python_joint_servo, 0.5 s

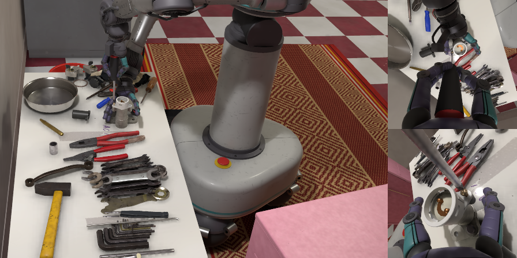R joints 50 11 58 42 28 -34 -25, 334 8 46, 18 85 -50, 79 -42 -44, 83, tips 0 -49 96, 8 48 97, -8 48 97. L joints 87 -2 56 68 -78 -57 28, 352 -12 162, -1 -1 -100, -78 63 0, 7, tips 0 10 95, 8 -5 94, -8 -12 96. Torso joints 14. Camera 475 1153 838, -24 -78 -58, -97 21 11
right.servo_j([0.875, 0.199, 1.011, 0.741, 0.488, -0.592, -0.438])
right.gripper.move(0.083)
right.move_thumb(0.000, -0.049, 0.096)
right.move_index(0.008, 0.048, 0.097)
right.move_middle(-0.008, 0.048, 0.097)
left.servo_j([1.512, -0.031, 0.983, 1.180, -1.365, -1.000, 0.483])
left.gripper.move(0.007)
left.move_thumb(0.000, 0.010, 0.095)
left.move_index(0.008, -0.005, 0.094)
left.move_middle(-0.008, -0.012, 0.096)
torso.move(0.014)

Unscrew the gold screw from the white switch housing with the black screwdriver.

right.servo_j([0.876, 0.201, 1.012, 0.744, 0.489, -0.590, -0.439])
right.move_thumb(0.000, -0.048, 0.096)
left.servo_j([1.490, -0.020, 1.021, 1.174, -1.405, -1.047, -0.681])
left.gripper.move(0.000)
left.move_thumb(0.000, -0.010, 0.083)
left.move_index(0.008, 0.003, 0.090)
left.move_middle(-0.008, 0.010, 0.084)
